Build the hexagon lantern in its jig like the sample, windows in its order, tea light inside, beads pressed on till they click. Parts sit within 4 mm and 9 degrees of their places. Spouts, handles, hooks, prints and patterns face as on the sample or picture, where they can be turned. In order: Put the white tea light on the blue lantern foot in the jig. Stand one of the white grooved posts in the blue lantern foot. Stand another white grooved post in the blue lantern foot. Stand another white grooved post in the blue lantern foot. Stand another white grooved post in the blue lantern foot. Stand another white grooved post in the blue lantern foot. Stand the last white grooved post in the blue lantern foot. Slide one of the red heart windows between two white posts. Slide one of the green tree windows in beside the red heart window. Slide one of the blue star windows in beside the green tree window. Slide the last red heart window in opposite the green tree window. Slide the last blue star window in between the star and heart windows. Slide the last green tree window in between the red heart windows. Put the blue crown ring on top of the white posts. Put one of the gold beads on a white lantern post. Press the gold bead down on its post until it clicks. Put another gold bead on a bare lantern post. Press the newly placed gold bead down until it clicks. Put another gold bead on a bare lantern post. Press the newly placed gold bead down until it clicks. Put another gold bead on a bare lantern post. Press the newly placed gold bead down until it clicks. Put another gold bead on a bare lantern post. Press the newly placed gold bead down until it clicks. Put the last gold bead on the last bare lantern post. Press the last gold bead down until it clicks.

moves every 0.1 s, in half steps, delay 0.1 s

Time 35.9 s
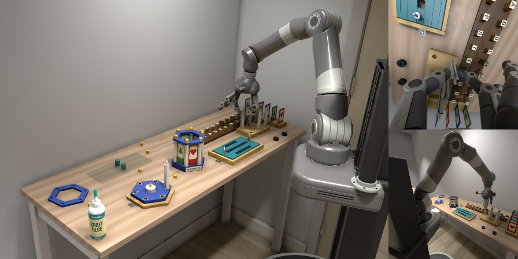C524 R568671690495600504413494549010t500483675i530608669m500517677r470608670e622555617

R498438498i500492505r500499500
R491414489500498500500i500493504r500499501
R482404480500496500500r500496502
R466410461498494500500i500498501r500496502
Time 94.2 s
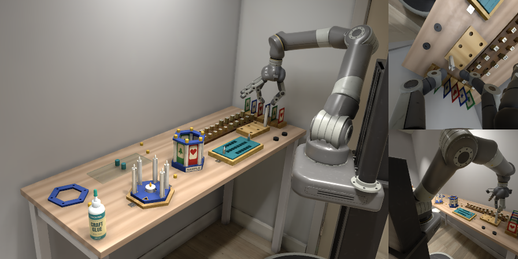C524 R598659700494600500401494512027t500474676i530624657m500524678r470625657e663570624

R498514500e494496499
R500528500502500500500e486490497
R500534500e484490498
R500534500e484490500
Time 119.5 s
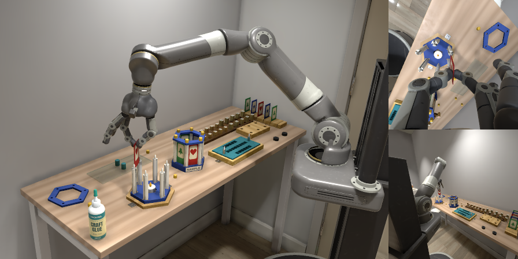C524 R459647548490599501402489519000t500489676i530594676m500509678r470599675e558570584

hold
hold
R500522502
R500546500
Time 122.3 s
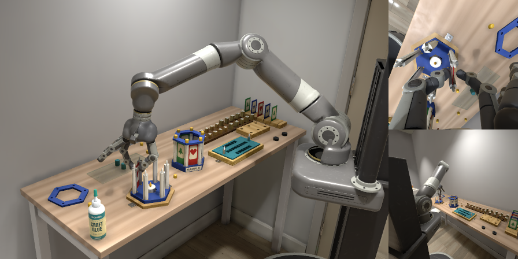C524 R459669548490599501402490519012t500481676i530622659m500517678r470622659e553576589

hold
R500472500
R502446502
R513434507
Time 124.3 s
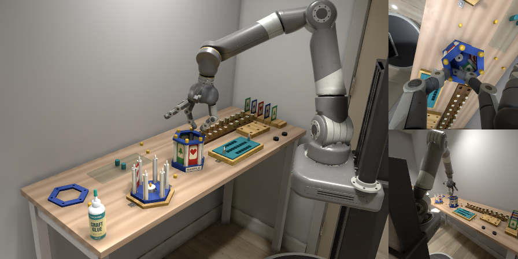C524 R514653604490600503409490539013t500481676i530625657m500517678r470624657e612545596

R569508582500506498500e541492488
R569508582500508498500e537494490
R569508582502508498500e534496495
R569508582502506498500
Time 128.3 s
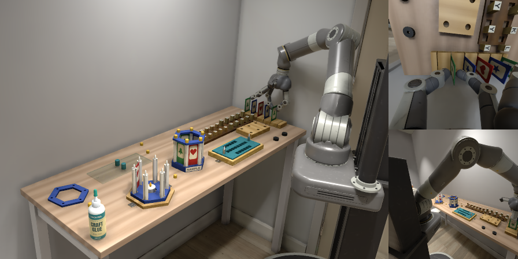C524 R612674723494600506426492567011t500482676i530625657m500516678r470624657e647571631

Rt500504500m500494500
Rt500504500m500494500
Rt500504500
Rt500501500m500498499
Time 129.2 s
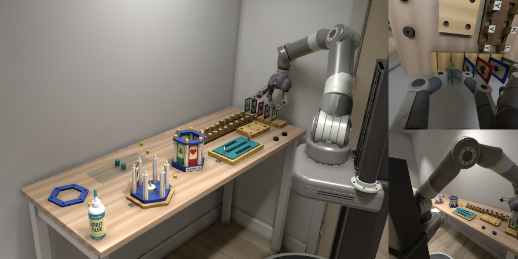C524 R612674723494600506426492567000t500487676i530619662m500508678r470617663e647571631

Ri500492506r500492505
R500496500t500506498i500492505m500490496r500492505
R500472500t500507497i500492505m500488495r500492505
R498444498i500493504r500492504
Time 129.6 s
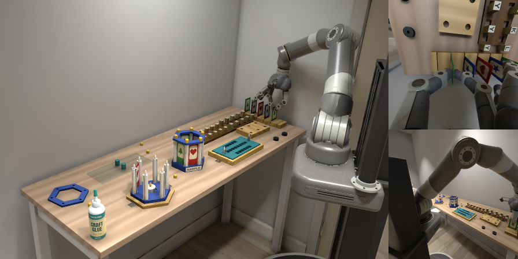C524 R612674723494600505426492567000t500488676i530608670m500508678r470608669e647571631

R488436485t500507497i500492504r500492504
R475446468i500493504r500493504e495468468
R455454448500502500500i500494503r500495503
R439458432500504500500i500495502r500495503
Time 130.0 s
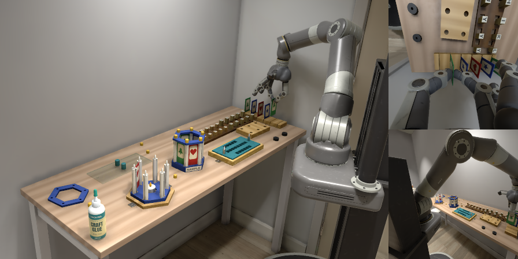C524 R608661718494600506426491567000t500488676i530600674m500508678r470599674e646565626

R430464423500504500500
R428470423498506500500
R428474423498506500500
R428476423500506498500e473468452
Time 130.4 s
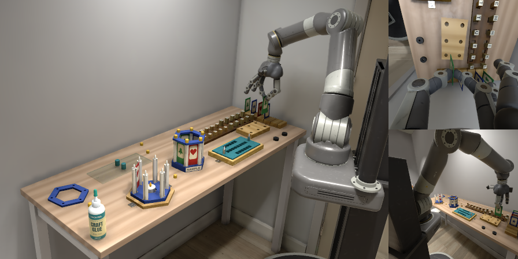C524 R593654701494600507429491570000t500488676i530595676m500508678r470595676e639554614

R428478423500506498500
R430480423498506500500
R428482423498506500500
R426480423500506500500
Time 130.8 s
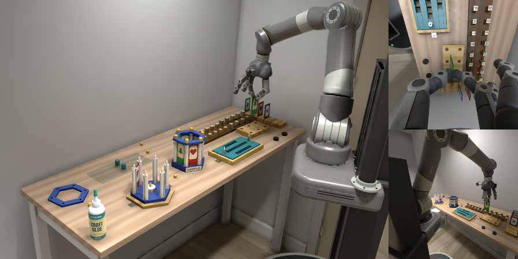C524 R577649684495600507432492573000t500488676i530595676m500508678r470595676e633547603

R426482421500506500500
R428484421498506500500
R428484423498506500500
R426484423498506498500e481494474
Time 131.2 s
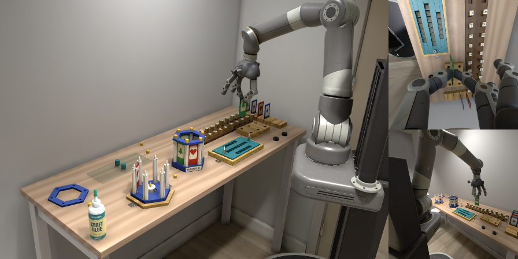C524 R561645667496600508436492576000t500488676i530595676m500508678r470595676e625543592

R426484423500506498500e484496480
R426484423500506500500
R428486421500506500500
R428488421500506500500
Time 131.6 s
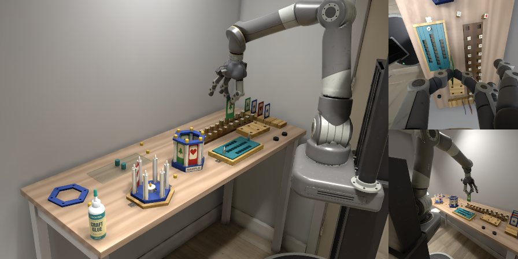C524 R545642649497600508440492579000t500488676i530595676m500508678r470595676e621542587

R426488421498508500500
R426488423498508500500
R428488423500506500500
R428490421500506500500e474508521
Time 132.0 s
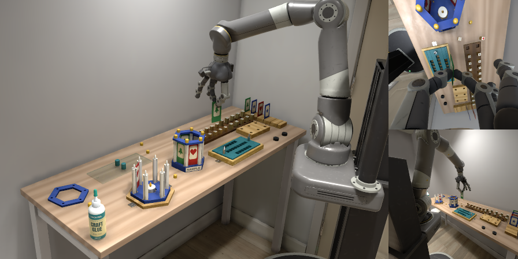C524 R529639632499600508444492583000t500488676i530595676m500508678r470595676e616542586

R428490419500506500500e469512527
R428492423500506500500
R428492421500508500500
R428494419500508500500
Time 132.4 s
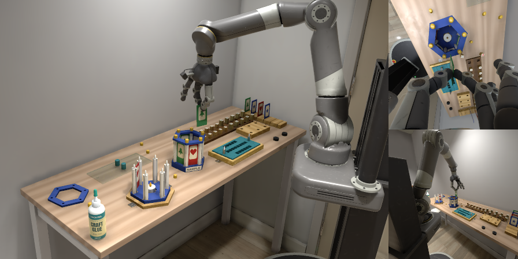C524 R513637614500600509449492585000t500488676i530595676m500508678r470595676e609544590

R428496419500506500500
R428496419500506500500
R429496417500506500500e433526509
R431498416500508500500e430530503
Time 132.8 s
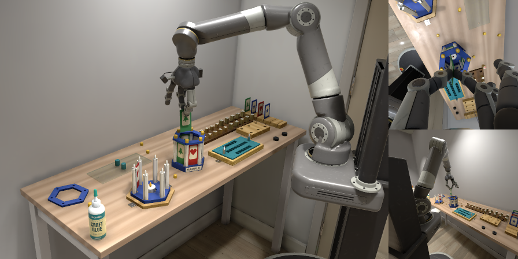C524 R497636596501600509454492588000t500488676i530595676m500508678r470595676e595549593

R431500418500508502500e427532493
R431502416502508502500e424534484
R431504416502508500500
R433508416500508500500
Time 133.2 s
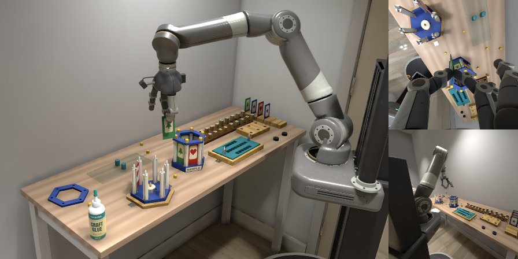C524 R482636578502599510459492591000t500488676i530595676m500508678r470595676e578556592

R435512418500508500500
R442514421500508500500
R456516440500506502500
R472514463502504502500
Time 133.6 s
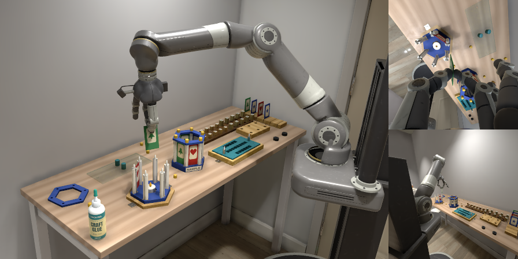C524 R468639560504599510465492593000t500488676i530595676m500508678r470595676e561566583

R488506483
R497502494
hold
hold
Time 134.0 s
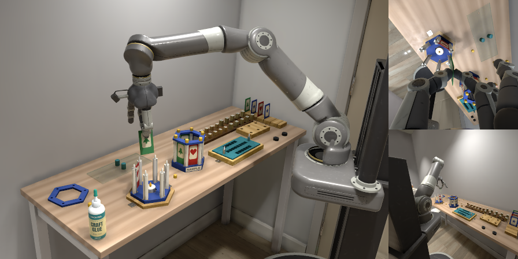C524 R466640556504599511466491594000t500488676i530595676m500508678r470595676e557569579

R500502502500502502500
R500504502502502502500
R500506502
R498508500
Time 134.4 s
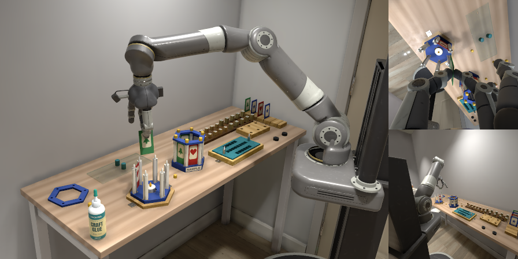C524 R466641557503599512467490594000t500488676i530595676m500508678r470595676e558568579

R500512500e495506507
R502516500e495506509
R500516502
R500512500
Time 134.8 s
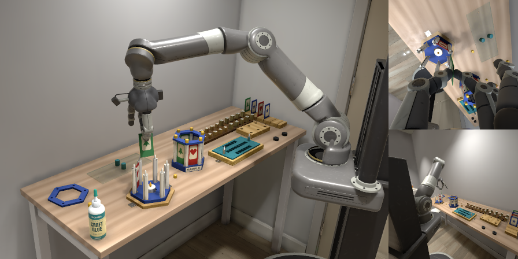C524 R466644557503599512467490594000t500488676i530595676m500508678r470595676e557569580

R502506500
R502502500
hold
hold
R500502500502500498500
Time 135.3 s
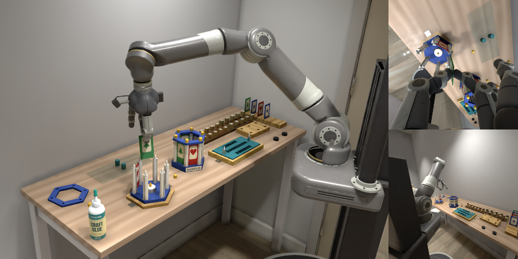C524 R466645557503599512467490594000t500488676i530595676m500508678r470595676e557569581

R500504500
R498506498
R500504500
R502504500500500502500
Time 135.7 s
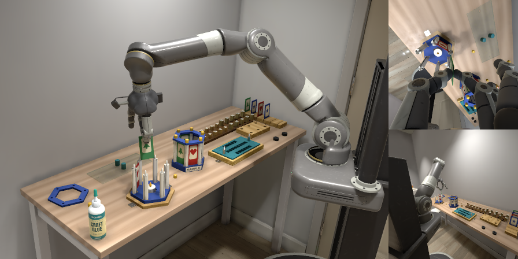C524 R466646557504599513467489594000t500488676i530595676m500508678r470595676e556570580

R502502500498500504500t500508496i500499501m500489495
R502502502497500506500
R504504502497500506500
R506506503499500506500
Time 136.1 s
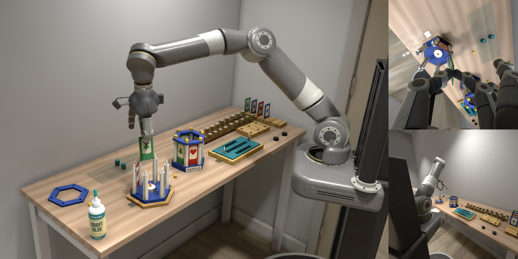C524 R466647557501599512468489594000t500488675i530595676m500508678r470595676e558569582

R508508503499500506500
R506504503498500504500
hold
hold
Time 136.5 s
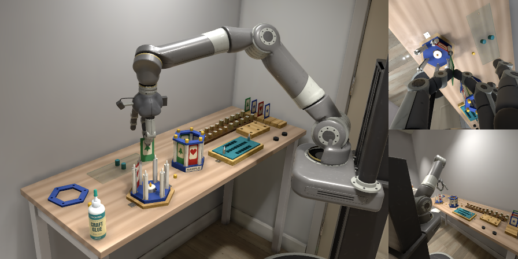C524 R467648557497599511468489594000t500488675i530595677m500508678r470595676e561566584

hold
R500522500
R500546500
R500562500
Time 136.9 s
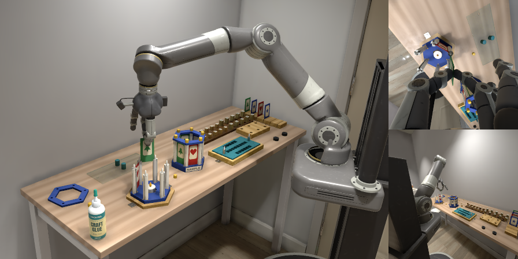C524 R467649557497599510468489594000t500488675i530595677m500508678r470595676e561567585

R500564500e486520518
R502564500
R500558500
R500542500
